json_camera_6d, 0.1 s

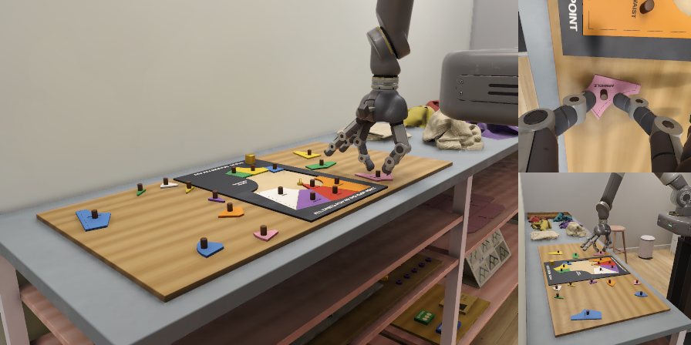R 286 -22 1057, 0 96 29, -71 -20 68, 22, tips 0 -24 176, 30 125 157, 0 22 178, -30 124 157. Base. Camera 315, -3 -96 -26
{"arm": {"position": [0.286, -0.022, 1.057], "rotation": [-0.705, 0.204, -0.679, -0.709, -0.202, 0.675], "gripper": 0.022, "thumb": [0.000, -0.024, 0.176], "index": [0.030, 0.125, 0.157], "middle": [0.000, 0.022, 0.178], "ring": [-0.030, 0.124, 0.157]}, "base": [0.000, 0.000, 0.000]}

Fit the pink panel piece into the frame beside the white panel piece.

{"arm": {"position": [0.286, -0.015, 1.059], "rotation": [-0.705, 0.205, -0.679, -0.709, -0.205, 0.675], "gripper": 0.012, "thumb": [0.000, -0.019, 0.176], "index": [0.030, 0.125, 0.157], "middle": [0.000, 0.017, 0.178], "ring": [-0.030, 0.124, 0.157]}, "base": [0.000, 0.000, 0.000]}
